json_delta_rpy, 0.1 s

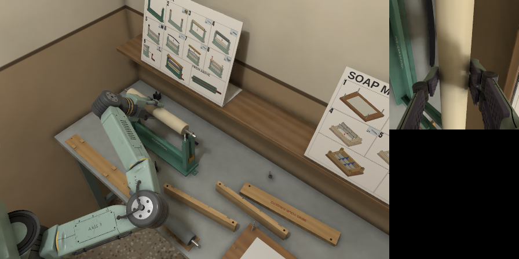R 765 271 1039, 72 20 -67, 64 18 74, 44. Base. Camera 440 -553 1911, 34 57 -75, 84 -54 -2

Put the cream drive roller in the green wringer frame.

{"arm": {"position": {"x": 0.1, "y": 0.0, "z": -6.7}, "grip": 0.29}}
